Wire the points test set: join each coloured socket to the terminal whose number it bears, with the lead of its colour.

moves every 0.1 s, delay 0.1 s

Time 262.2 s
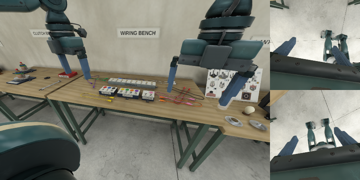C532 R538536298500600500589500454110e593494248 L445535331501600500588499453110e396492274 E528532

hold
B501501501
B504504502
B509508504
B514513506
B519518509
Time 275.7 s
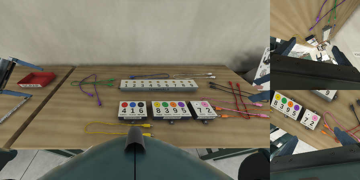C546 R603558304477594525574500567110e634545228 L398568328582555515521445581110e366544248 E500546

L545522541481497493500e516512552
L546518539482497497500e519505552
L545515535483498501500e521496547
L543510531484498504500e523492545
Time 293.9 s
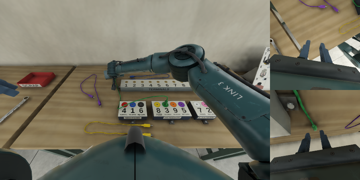C546 R462602380478571567405500469029e535536309 L396557303523594526574500433029e366548229 E500546

R498514503e499517499
R500511500e499510500
R500506500
hold
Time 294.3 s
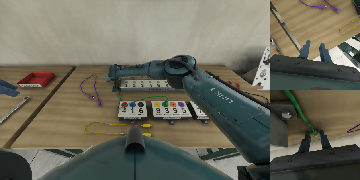C546 R461606381478570567405500469030e535541309 L396557303523594526574500433029e366548229 E500546

R500502500
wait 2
R499501500
R499501501500500500471
hold
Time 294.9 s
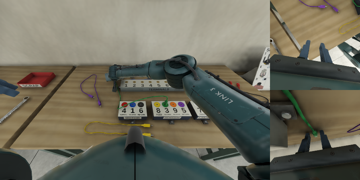C546 R461606381478570568405500469030e534541308 L396557303523594526574500433029e365548229 E500546

hold
hold
hold
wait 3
R501490496
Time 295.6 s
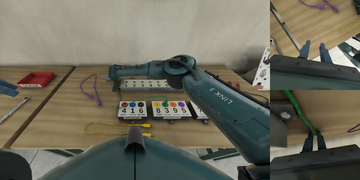C546 R461606381478570568405500469014e534541308 L396557303523594526574500433029e365548229 E500546

R503479492499500501500
R506471491495502505500
R506472491491504510500
R507474492488506512500
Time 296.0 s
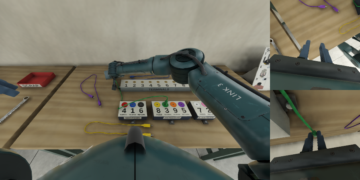C546 R463598378476572565405494471014e541534310 L396557303523594526574500433029e366548229 E500546

R507476492487506513500
R508477491486506513500
R510478492486507512500
R511478492485507512500
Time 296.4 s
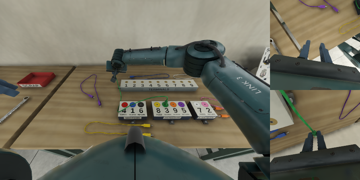C546 R466588374467578553406472483014e551530311 L396557303523594526574500433029e366548229 E500546

R511479492485507511500
R513480493485507511500e518493500
R514481493485507510500e519496499
R516481493484507509500e518499499
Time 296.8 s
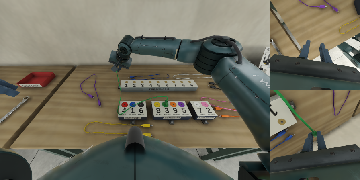C546 R471579371459582539411455501014e559528311 L396557303523594526574500433029e366548229 E500546

R517483492483507509500e517499499
R518484493483507508500e517500498
R519486493484508507500e515501499
R521488493483508507500e515502499
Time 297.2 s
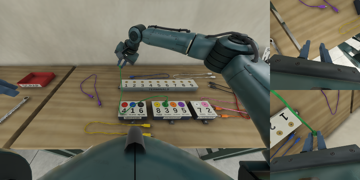C546 R478572368452585524418448522014e566528311 L396557303523594526574500433029e366548229 E500546

R522490493483508507500
R523492494483507506500
R524493494482507505500
R524495495482507504500
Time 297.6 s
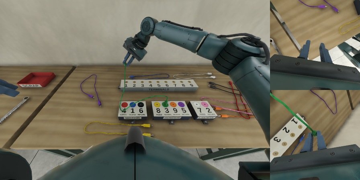C546 R488568365447584509426449544014e573530310 L396557303523594526574500433029e366548229 E500546

R525499496482507503500
R525503495482507503500
R525505496482508503500
R523508497482507502500e505505499
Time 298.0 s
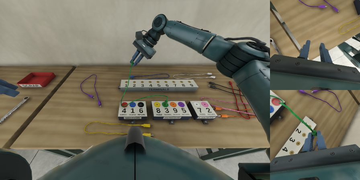C546 R498568363443582493435460564014e577533309 L396557303523594526574500433029e366548229 E500546

R522512497481507501500
R520515498481507500500
R518518498481506500500
R514521499481506499500
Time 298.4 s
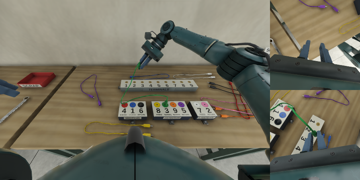C546 R507572362440577479442476578014e578536309 L396558303523594526574500433029e366548229 E500546

R510523499482506499500
R506523499487504499500
R503521500493502499500
R502513500497501499500
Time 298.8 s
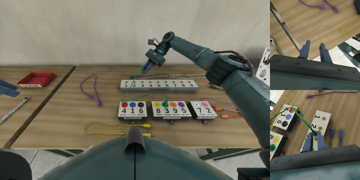C546 R511582362439571465449498586014e571543310 L396558303523594526574500433029e366548229 E500546

R500505500
hold
hold
hold
hold
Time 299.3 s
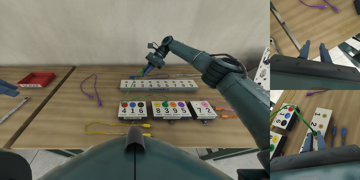C546 R511585362439571464449500586014e570543310 L396558303523594526574500433029e366548229 E500546

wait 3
R499508500
R499516499
R500517499
R501512500
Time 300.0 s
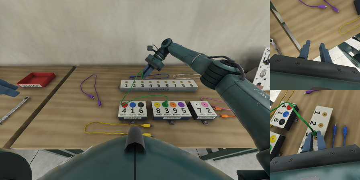C546 R511589361439571464449500586014e570546310 L396558303523594526574500433029e366548229 E500546

hold
hold
hold
R500501499
R500503499
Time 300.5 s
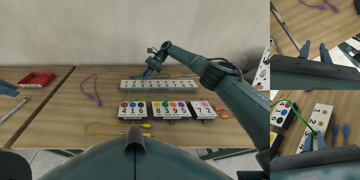C546 R511591361439571464449500586014e570547310 L396558303523594526574500433029e366548229 E500546

R500506500
R500507500
R499509500
R499509500
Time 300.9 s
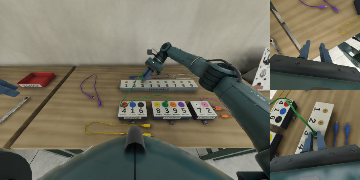C546 R511593361439571464449500586014e569548310 L396558303523594526574500433029e366548229 E500546

R499508500
hold
hold
R499507500
R499511500
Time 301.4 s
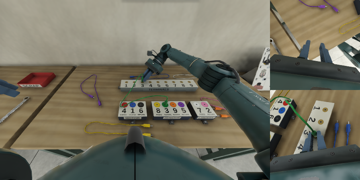C546 R511594361439570464449500586014e569549310 L396558303523594526574500433029e366548229 E500546

R499514500
R499515500
R499513500
hold
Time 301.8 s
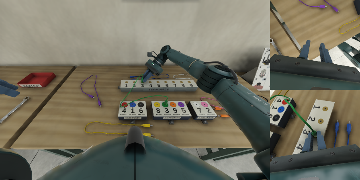C546 R511596362438570464449499586014e568550311 L396558303523594526574500433029e366548230 E500546

hold
R499505500e502496501
R499500500e504494500
R499498500
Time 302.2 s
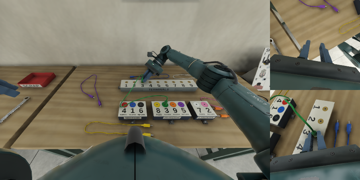C546 R511595362438570464449500586014e569548310 L396557303523594526574500433029e366548230 E500546

hold
hold
hold
R500498500500500501516 L504500504497498499500
